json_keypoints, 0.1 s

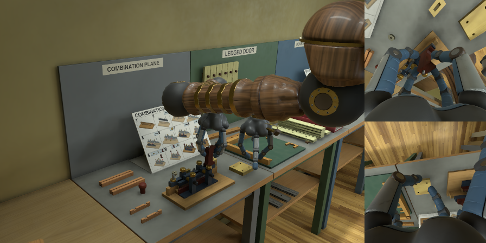R 619 -165 114, 0 0 -100, 72 69 0, 30, tips 0 -25 179, 147 0 157, 0 25 179, -146 0 157. L 731 -5 133, -3 14 -99, 13 -98 -14, 50, tips 0 35 179, 36 0 178, 0 -35 179, -35 0 178. Base. Camera -248 854 728, 76 -55 -33, -58 -81 1
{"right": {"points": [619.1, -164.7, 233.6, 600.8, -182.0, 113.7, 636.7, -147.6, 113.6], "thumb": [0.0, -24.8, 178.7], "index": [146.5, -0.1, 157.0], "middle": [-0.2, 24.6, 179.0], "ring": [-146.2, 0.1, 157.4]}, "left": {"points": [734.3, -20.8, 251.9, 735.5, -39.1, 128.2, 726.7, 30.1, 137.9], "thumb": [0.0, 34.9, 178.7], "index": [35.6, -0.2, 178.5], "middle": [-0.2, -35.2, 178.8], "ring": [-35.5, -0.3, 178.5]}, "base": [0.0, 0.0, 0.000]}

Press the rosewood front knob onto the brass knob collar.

{"right": {"points": [619.1, -164.8, 233.7, 600.9, -182.0, 113.7, 636.5, -147.9, 113.6], "thumb": [0.0, -25.1, 178.7], "index": [147.1, -0.1, 156.4], "middle": [-0.2, 24.3, 179.0], "ring": [-145.8, 0.0, 157.5]}, "left": {"points": [734.7, -25.3, 269.6, 735.9, -42.4, 146.1, 727.3, 24.6, 155.5], "thumb": [0.0, 34.4, 178.2], "index": [33.9, -0.2, 177.5], "middle": [-0.2, -31.7, 177.8], "ring": [-33.8, -0.3, 177.5]}, "base": [0.1, 0.1, 0.000]}
